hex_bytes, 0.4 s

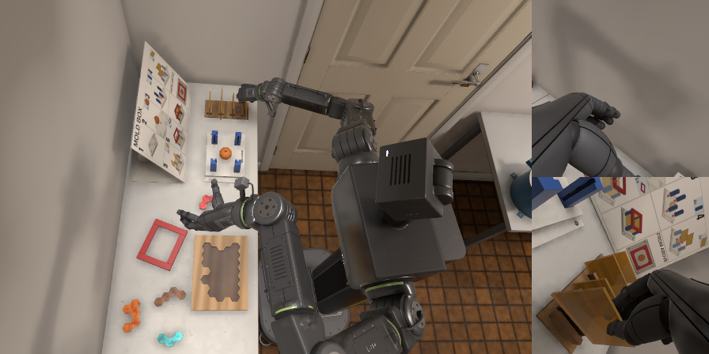R 97 1340 926, -1 89 45, -100 0 -1, 0, tips 12 34 105, 23 43 105, 6 45 106, -8 34 51, -17 32 46. L -35 864 327, -46 52 72, 68 -31 66, 81, tips 13 10 103, 18 -89 104, 3 -90 105, -11 -90 102, -24 -88 86. Base. Camera 1432, 12 91 41, 99 -13 0

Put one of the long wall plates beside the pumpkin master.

9C486A4497B08687D3FFF800800800800800800800800800800800800800800800800800800800800800000800800800800800800800800800800800800800800800800800800
